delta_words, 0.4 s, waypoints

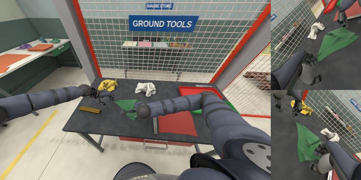R 16 568 331, 0 100 0, -7 0 100, 30, tips 15 24 124, 21 69 125, 4 69 125, -13 70 122, -28 72 109. L -210 563 429, 0 100 0, -68 0 -74, 40, tips 15 -20 124, 21 -75 126, 4 -74 125, -12 -75 122, -28 -77 109. Base. Head -15 45. Camera 1479, 0 71 71, 100 0 0

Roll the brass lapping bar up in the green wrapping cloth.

R left 10 down 3 near 1 tipaway 0t500499500i500500500m500501500r500500500l500500500 L right 19 down 3 away 6 cw 4t500500500i500500500m500500500r500500500l500500500 B500500500 E500500
